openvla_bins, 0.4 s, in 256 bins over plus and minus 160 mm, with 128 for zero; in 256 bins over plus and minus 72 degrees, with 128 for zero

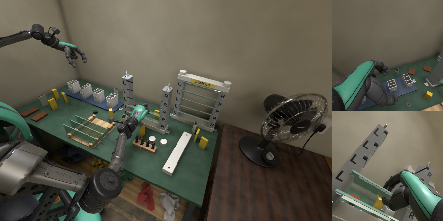R -135 1 945, 23 1 97, 34 -94 -7, 17, tips 14 31 124, 24 63 125, 6 63 125, -10 41 63, -21 39 57. L -516 -284 928, 33 82 46, -33 56 -76, 65, tips 15 -6 124, 24 -86 125, 6 -87 125, -10 -41 66, -22 -39 59. Base. Camera 721, 10 -78 -62

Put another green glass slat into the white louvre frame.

78 133 100 111 121 132 46 128 128 128 128 128 128 128 128 128 128 128 129 128 128 130 128 128 128 128 128 128 174 128 128 128 128 128 128 128 128 128 128 128 128 128 128 128 128 128 128
